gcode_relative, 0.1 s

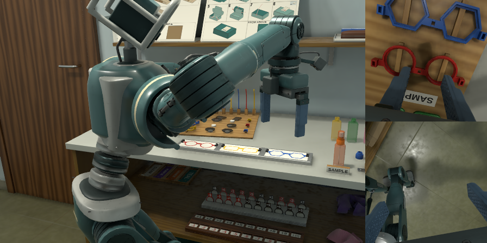R 252 -386 1087, 0 0 -100, -2 -100 0, 110. L 460 542 855, 2 0 -100, -75 66 -1, 44. Base. Camera -291 -1014 1365, 40 86 -31, 90 -44 -5

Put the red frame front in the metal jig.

T2 G91 G1 X1.3 Y-1.5 Z-2.7 A0.0 B0.4 C0.0 S43.9
